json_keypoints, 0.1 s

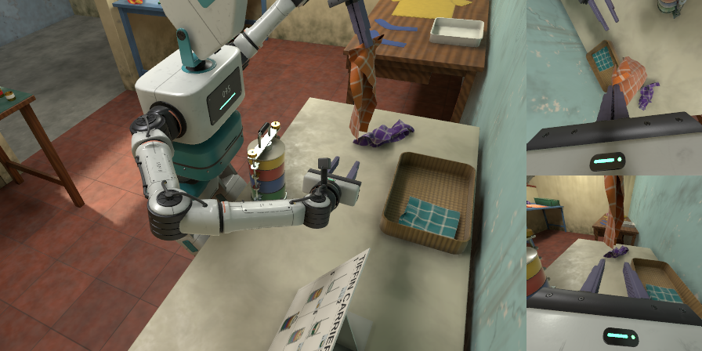R 532 -69 208, 4 97 -25, 100 -5 -1, 43. L 511 158 448, 42 -17 -89, -83 33 -45, 3. Base. Camera 661 -837 855, -33 67 -66, 92 39 -6
{"right": {"points": [527.0, -184.8, 238.7, 500.4, -67.4, 208.5, 563.7, -70.4, 207.7]}, "left": {"points": [460.6, 178.6, 555.5, 501.4, 162.2, 443.3, 520.2, 154.7, 453.5]}, "base": [0.0, 0.0, 0.000]}

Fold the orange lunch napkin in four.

{"right": {"points": [532.0, -168.7, 228.6, 505.6, -50.3, 204.2, 566.0, -52.2, 204.1]}, "left": {"points": [468.1, 180.6, 558.3, 513.9, 161.2, 448.7, 530.0, 154.3, 458.4]}}
